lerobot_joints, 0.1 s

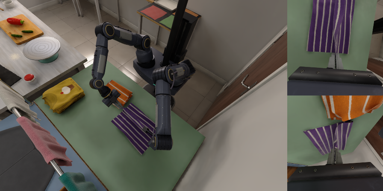R joints -1 55 16 77 13 56 100, 529 33 915, -17 67 -73, -97 0 23, 2. L joints -14 63 -70 62 -136 -93 51, 534 324 917, -23 -24 -94, -97 0 24, 2. Torso joints 496. Base. Camera 773 366 1747, -43 -29 -86, -65 75 7
{"right_j1.pos": -1.0, "right_j2.pos": 54.6, "right_j3.pos": 15.7, "right_j4.pos": 76.6, "right_j5.pos": 13.4, "right_j6.pos": 56.1, "right_j7.pos": 99.7, "right_grip.pos": 2, "left_j1.pos": -14.1, "left_j2.pos": 63.0, "left_j3.pos": -70.5, "left_j4.pos": 62.2, "left_j5.pos": -135.9, "left_j6.pos": -93.0, "left_j7.pos": 51.3, "left_grip.pos": 2, "t1.pos": 496.3, "forward.pos": 0.0, "left.pos": 0.0, "turn_left.pos": 0.0}

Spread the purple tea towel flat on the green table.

{"right_j1.pos": 0.0, "right_j2.pos": 59.9, "right_j3.pos": 16.5, "right_j4.pos": 69.8, "right_j5.pos": 11.6, "right_j6.pos": 58.9, "right_j7.pos": 100.2, "right_grip.pos": 0, "left_j1.pos": -9.7, "left_j2.pos": 66.8, "left_j3.pos": -68.6, "left_j4.pos": 54.2, "left_j5.pos": -134.1, "left_j6.pos": -95.1, "left_j7.pos": 54.8, "left_grip.pos": 4, "t1.pos": 496.0, "forward.pos": -0.1, "left.pos": -0.1, "turn_left.pos": 0.0}
